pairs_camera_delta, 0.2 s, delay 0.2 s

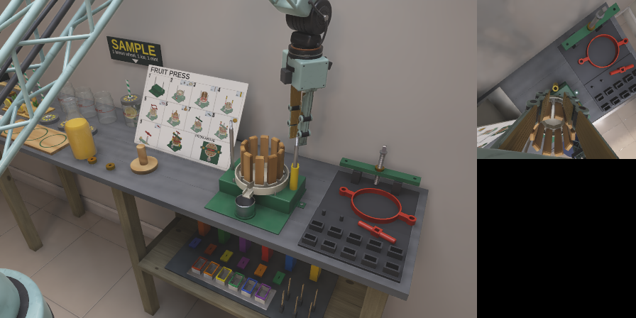R 177 -74 1096, 1 84 55, 30 52 -80, 37. Camera 737, -2 -83 -56

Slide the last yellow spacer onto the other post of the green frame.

position x=+2 y=+46 z=+35 rotation rx=+0.7 ry=-0.1 rz=-0.6
